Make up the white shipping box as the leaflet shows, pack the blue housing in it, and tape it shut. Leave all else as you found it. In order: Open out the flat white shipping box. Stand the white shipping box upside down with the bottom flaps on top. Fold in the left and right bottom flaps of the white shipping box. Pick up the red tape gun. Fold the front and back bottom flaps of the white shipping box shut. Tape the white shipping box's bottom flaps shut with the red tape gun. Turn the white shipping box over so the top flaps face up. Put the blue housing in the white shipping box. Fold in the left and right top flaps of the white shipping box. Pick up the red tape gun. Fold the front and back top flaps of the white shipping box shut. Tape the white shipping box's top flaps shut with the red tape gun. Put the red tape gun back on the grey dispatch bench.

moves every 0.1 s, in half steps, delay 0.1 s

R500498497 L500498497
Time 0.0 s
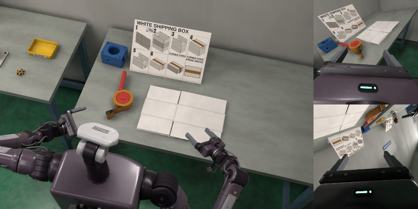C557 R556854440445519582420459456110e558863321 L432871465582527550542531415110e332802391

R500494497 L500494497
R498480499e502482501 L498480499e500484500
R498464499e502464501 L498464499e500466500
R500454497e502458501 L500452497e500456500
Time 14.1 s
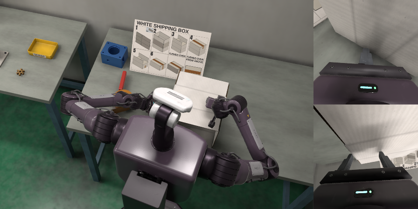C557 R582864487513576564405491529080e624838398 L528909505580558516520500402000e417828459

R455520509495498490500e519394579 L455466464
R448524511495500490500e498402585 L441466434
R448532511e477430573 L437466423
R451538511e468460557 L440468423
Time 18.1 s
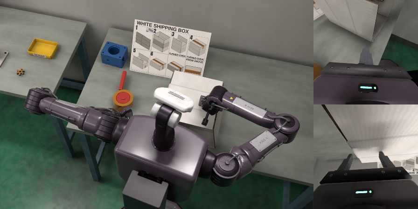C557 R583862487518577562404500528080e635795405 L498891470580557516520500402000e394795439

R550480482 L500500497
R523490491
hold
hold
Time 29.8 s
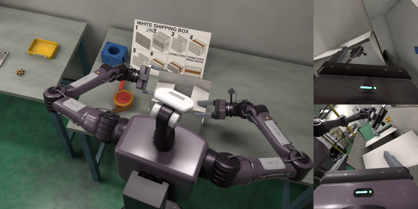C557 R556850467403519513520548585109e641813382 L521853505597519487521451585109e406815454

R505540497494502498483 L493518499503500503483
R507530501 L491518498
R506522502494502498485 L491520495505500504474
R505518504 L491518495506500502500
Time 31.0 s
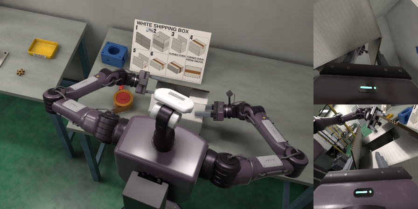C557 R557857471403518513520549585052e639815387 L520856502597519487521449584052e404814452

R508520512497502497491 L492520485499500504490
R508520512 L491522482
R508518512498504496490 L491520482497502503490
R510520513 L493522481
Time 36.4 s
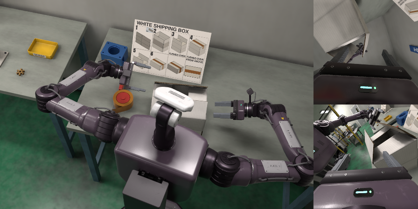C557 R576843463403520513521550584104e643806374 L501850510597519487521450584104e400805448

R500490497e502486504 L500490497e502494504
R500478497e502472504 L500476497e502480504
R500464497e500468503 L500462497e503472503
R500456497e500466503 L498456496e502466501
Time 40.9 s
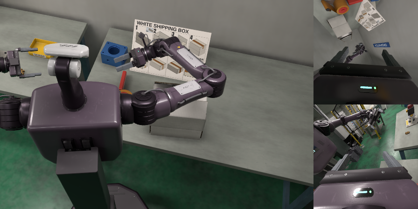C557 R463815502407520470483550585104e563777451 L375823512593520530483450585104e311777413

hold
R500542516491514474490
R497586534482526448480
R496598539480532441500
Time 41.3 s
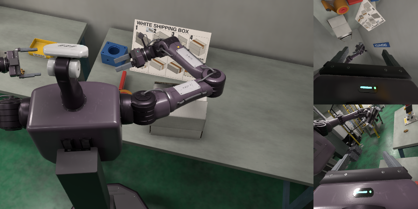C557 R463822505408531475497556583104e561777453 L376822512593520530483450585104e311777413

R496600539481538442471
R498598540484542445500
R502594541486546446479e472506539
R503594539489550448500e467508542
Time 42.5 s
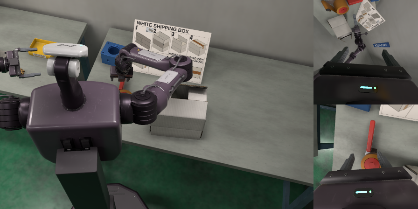C557 R463885533493595530600507499070e528792479 L375823512593520530483450585104e311777413

R505522507506516490500
R506508500503506497500
hold
R501498498
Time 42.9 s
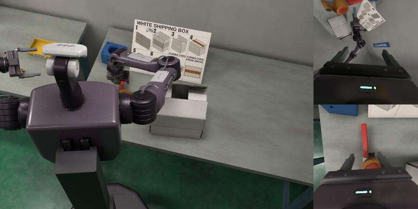C557 R464889535504594534599500487070e523794480 L375823512593520530483450585104e311777413

hold
hold
hold
R502536513501500498493
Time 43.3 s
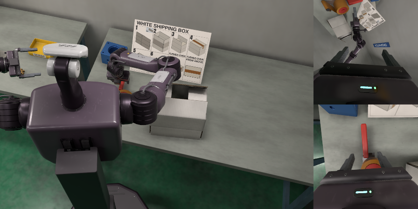C557 R464889535504594534599500487070e523794480 L375823512593520530483450585104e311777413

R503572524501500498485
R503576524
R502562523500498500476
R503550518e460518500
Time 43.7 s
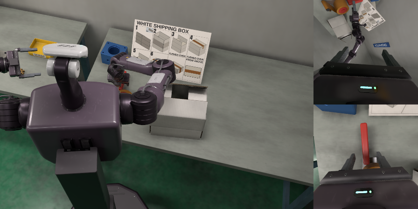C557 R464903541505594534599499488050e515801480 L375823512593520530483450585104e311777413

R504538511502500501500e466514500
R503520505
hold
hold
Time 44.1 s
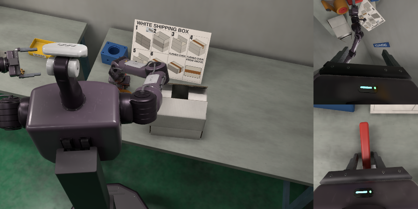C557 R464910543505594534599500488046e511803480 L375823512593520530483450585104e311777413

R503498497500500500460
R501498498500500500460
R501498498500500500460
hold
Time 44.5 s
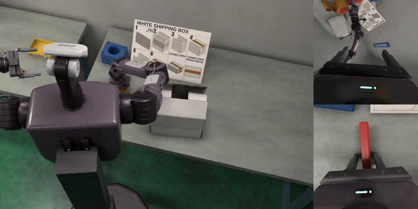C557 R464910543505594534599499488045e511803480 L375823512593520530483450585104e311777413

R503498497500500500460
R503498497500500500469
hold
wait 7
R504448495500500503500 L506466502510502506504
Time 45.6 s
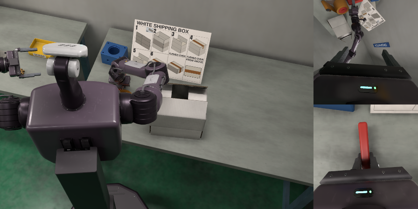C557 R464910543505594534599499488022e511803480 L375823512593520530483450585104e311777413

R505400497499498507500 L515442507525504514503
R510382503495492525500e579444499 L546460508543508523500
R516384503492486543500e599444482 L576492509555510531504
R523384509496482551500 L589508513558514534500
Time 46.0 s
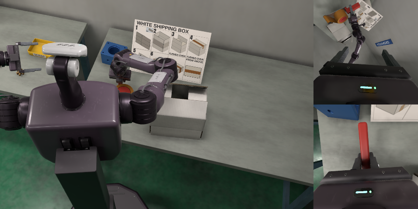C557 R465891543491594532599512492022e530792478 L382815514592525531495430571107e311776414

R530386515503484552500 L589516513557516535500
R531386516510488550500 L587518511558516536500
R532384514517490548500 L583516510558518536503
R534382516524492546500e566478435 L582516509557520535500
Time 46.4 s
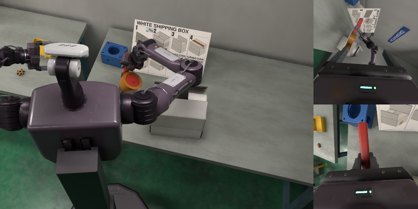C557 R471867547453582533587549503022e551786464 L402819518587535534525409532110e313782423

R537380518530496542500e556478437 L584514509557522535500
R540382518535500535500e546482440 L584516509554522535500
R541384519538504532500e538484443 L583516510553524537500
R543384518543508526500 L582516512551526538500
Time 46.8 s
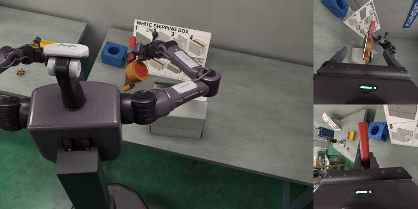C557 R480841551431553549569570520022e563781449 L420823521582545536552415487110e319787437

R543384518547512519500 L582516512551528538500
R544382519548514515500 L582514509551530538500
R545382518552518510500 L582514509550532537500e557498575
R547384516554522504500 L580516511547534537500e564492576
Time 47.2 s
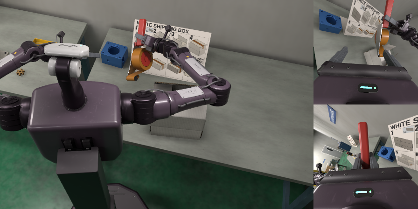C557 R490816556432521570562568540022e568778439 L440827525575554537565448445110e330789453

R547384516555524497500 L579514509547534537500e568488571
R547382516556526490500 L574514508543532536500
R545384512556526487500 L564512508537530531500
R543392511553526484500 L541508504524520521500
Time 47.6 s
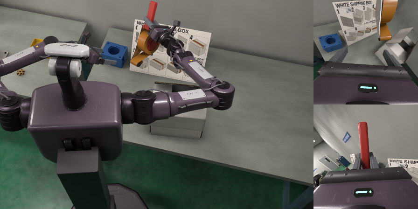C557 R501791560446489584573544552022e569776435 L457830528568562538556489418110e344786467

R538404508547526482500 L518502500511510509500
R521434503532518488500
R505468497515508495500 L495498496502500501500
R498486496
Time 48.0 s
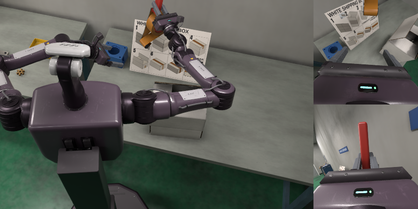C557 R508774563457469585584520550022e569777436 L462831529566564538550500413110e347785469

hold
R500496497
hold
hold
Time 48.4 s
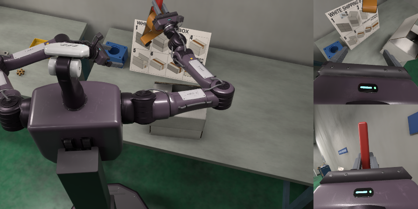C557 R509773563458468585585519549022e569777436 L462831529566564539550501414110e347785469

hold
R493494496
R491494495 L494496495
R491494495 L492496494
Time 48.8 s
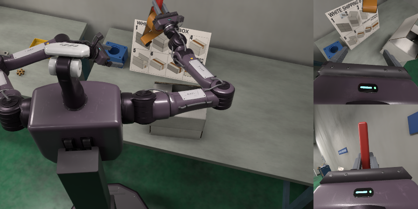C557 R508773563458468585585519549022e569777436 L462831529566564539550501414110e347785469

hold
L497498497
hold
hold
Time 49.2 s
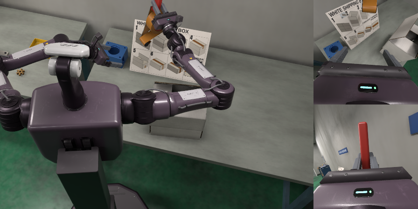C557 R508773562458468585585519549022e569777436 L461831529566564539550501414110e347785469

B500500496
B499499486
B499497473
B499495460
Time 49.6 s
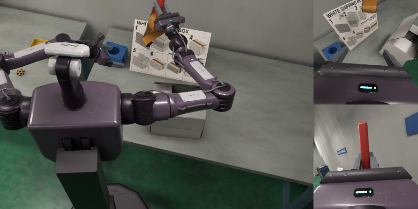C557 R515773559462468587587519546022e571777431 L467831528568564536547500412110e351785473

L504498495500500500500 B498494450
B497494441
B497493434
B497492429
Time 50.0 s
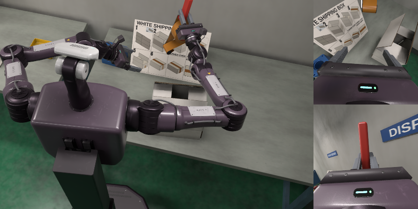C557 R547773543478468592594519529022e578777406 L494831520573564523530500405110e369785487

B497492427
B497493428
B497493429
B497493434
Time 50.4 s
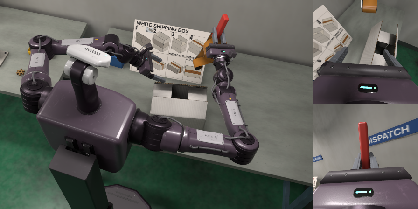C557 R581773514499468595598519508022e581777374 L525831504576564506508500400110e395785500

B497494441
B498495450
B499496460
B499497472
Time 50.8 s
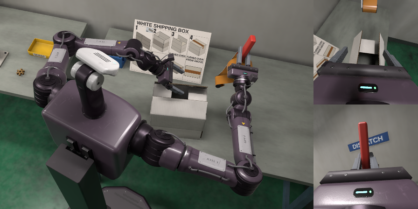C557 R601773489514468594598519492022e579777351 L544831488576564494492500400110e415785505

B499498484
hold
hold
hold
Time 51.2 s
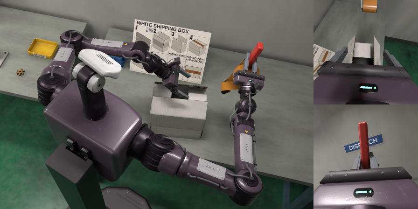C557 R604773485517468593598519489022e578777347 L546831486576564492489500401110e419785506

hold
hold
R493546499498488490500
R487594502494478482500
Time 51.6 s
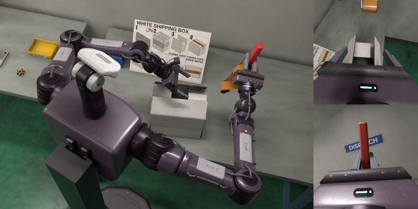C557 R603777485512469594598516493022e578778348 L546831485576564492489500401110e419785506

R490612502496480483500
R493608502501488490500
R492608501503498500500
R493606502505506507500
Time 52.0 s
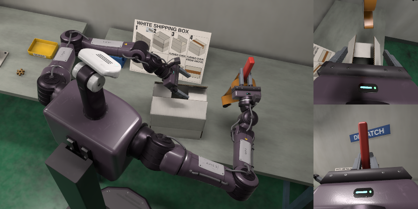C557 R603803486501469595600509502022e578789356 L547831486576564492489500401110e419785506

R497598500504514511500e486560541
R500588500501520514500e485552537
R498556499501516511500 L496498499
R498524499500508506500
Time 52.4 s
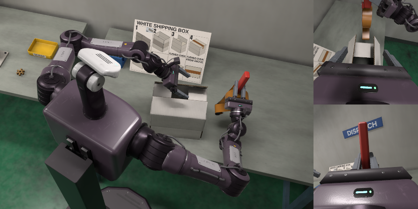C557 R603822486514468594598518491022e575800362 L546831486576564492489500401110e419785506

R498504499
hold
R496494499500500500500
hold
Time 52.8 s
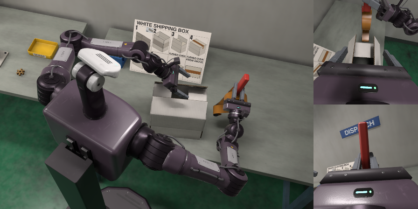C557 R603824486516468593598519490022e574801362 L546831486576564492489500401110e419785506

L496502499
R492496501 L494522500
R489496501 L492544503
R486496501 L492554503500498500500
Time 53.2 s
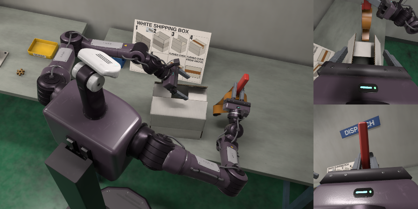C557 R603824486516468593598519490022e574801362 L546837486576565492489500401110e418787505

R484494500 L490554502500498500470
R484496500 L493552499
R484496500 L496548499498500499460
R484496500 L496548499500500500460
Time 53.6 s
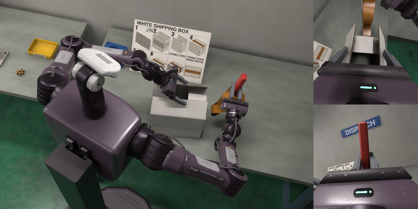C557 R600823486516468593598519490022e574801362 L546848486576564492490500401110e418792503

R486496501 L494552498502500501460
R487496502 L496554499502500501490
R487498502 L494550500499500502460
R486498501 L492550501500500503460
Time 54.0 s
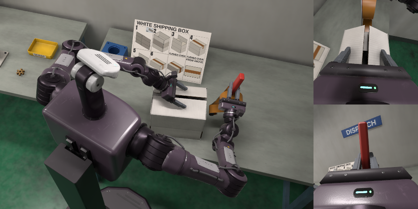C557 R598823486516468593598519490022e574801362 L546856486577563492490500401092e418796502

R486496501 L490550499500500503460
R482496503 L493540499499498504460
R476496503 L490528499500500506464
R475498505
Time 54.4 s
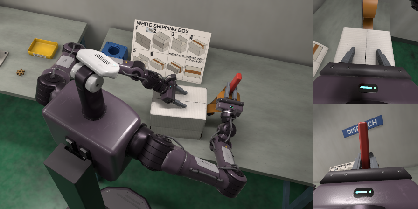C557 R594823487516468593598519490022e574802362 L546860486578562492490500401052e418798501

R478498505 L490528499501500508500
R483498504
hold
hold
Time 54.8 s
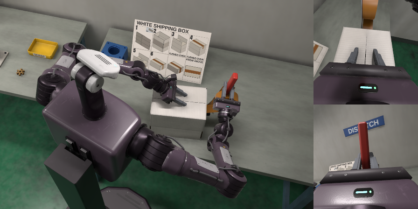C557 R592823487515468593598516489022e574802362 L546860486578562492490500400044e419798501

R490484502
R490470502
R492458503
R490452502
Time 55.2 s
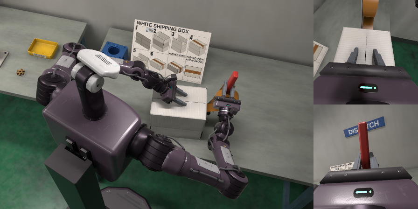C557 R592818487515468593598515489022e575799360 L546860486578562492490500400044e418798501

R489452504500498506500
R486452504502498504500
R474456506501498498500
R455462506499498492500
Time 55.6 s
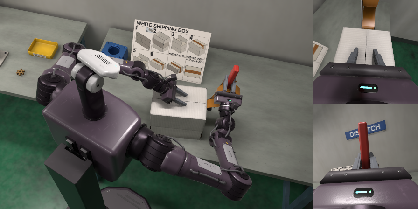C557 R589809487514467593599513490022e576795357 L546860486578562492490500400044e418798501

R435476508499500483500e505490504
R427486509498500477500 L486522501501500508526
R426496510495498478500 L482496511501500511500
R430498508497498476500 L475468529501500517540
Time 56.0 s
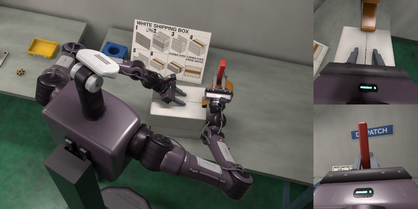C557 R574805489509467594599497490022e577793358 L544860487576565493490500400044e418797502

R430500508497500476500 L469462555502500523500
R425504507497500476500 L454480579504500529540
R415514507495498472500 L446492591504500532538
R406524509494498466500 L446496591504500532535
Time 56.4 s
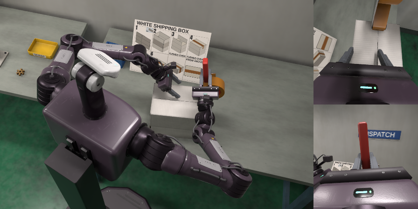C557 R559805491502467594597477490022e576796360 L536855503561579494490500400089e419786505

R403534509494500466500e496524533 L449504588504500529500
R403540509492500469500 L455516580504500527500
R404544511492498472500 L473536553501500517500
R404546511492498475500 L492550525
